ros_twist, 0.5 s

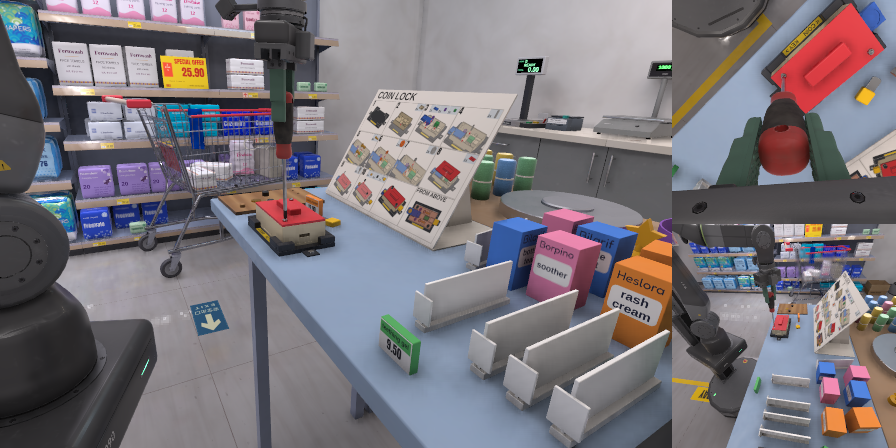R 379 187 227, -1 1 -100, 30 95 0, 31. Base. Camera 370 -440 266, 14 93 -33, 99 -14 3

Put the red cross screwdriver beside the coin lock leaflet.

twist: {linear: {x: 0.073, y: 0.059, z: 0.049}, angular: {x: 0.01, y: 0.17, z: 0.72}}
gripper: {position: 0.000}
cmd_vel: {linear: {x: 0.000, y: 0.000}, angular: {z: 0.000}}
